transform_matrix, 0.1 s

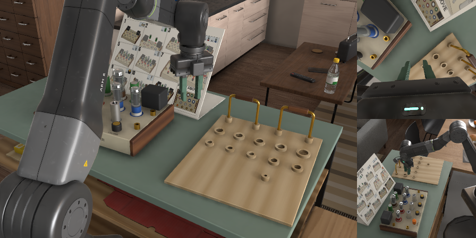R 349 514 137, -1 0 -100, 95 31 -1, 34. Base. Camera 233 -451 610, 7 87 -49, 100 -8 1
matrix: -0.312 0.950 -0.006 0.349 0.950 0.312 -0.002 0.514 0.000 -0.007 -1.000 0.137; gripper: 0.034
base: 0.000 0.000 0.000

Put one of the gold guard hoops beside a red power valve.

matrix: -0.456 0.890 0.002 0.385 0.890 0.456 -0.006 0.521 -0.006 -0.001 -1.000 0.140
